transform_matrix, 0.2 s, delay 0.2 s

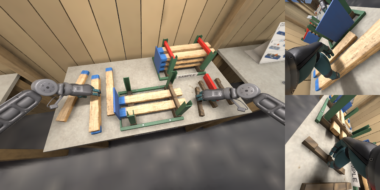R 447 -453 39, 29 -9 -95, 31 95 0, 23, tips 15 28 124, 24 66 126, 6 65 126, -10 40 66. L 574 251 85, 31 2 -95, -5 100 0, 66, tips 15 -6 124, 24 -87 125, 6 -87 126, -10 -40 66. Base. Head -10 60. Camera 226 -12 605, 49 -9 -87, -17 -98 0
right matrix: -0.906 0.309 0.290 0.447 0.295 0.951 -0.092 -0.453 -0.304 0.002 -0.953 0.039; gripper: 0.023; thumb: 0.015 0.028 0.124; index: 0.024 0.066 0.126; middle: 0.006 0.065 0.126; ring: -0.010 0.040 0.066
left matrix: -0.948 -0.051 0.313 0.574 -0.048 0.999 0.015 0.251 -0.313 -0.001 -0.950 0.085; gripper: 0.066; thumb: 0.015 -0.006 0.124; index: 0.024 -0.087 0.125; middle: 0.006 -0.087 0.126; ring: -0.010 -0.040 0.066
base: 0.000 0.000 0.000
head: -0.175 1.046

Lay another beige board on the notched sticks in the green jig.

right matrix: -0.906 0.309 0.290 0.446 0.294 0.951 -0.093 -0.453 -0.305 0.001 -0.953 0.019; gripper: 0.004; thumb: 0.016 0.035 0.123; index: 0.023 0.060 0.124; middle: 0.006 0.060 0.124; ring: -0.010 0.040 0.065
left gripper: 0.067; thumb: 0.015 -0.005 0.124; middle: 0.006 -0.087 0.125; ring: -0.010 -0.040 0.065
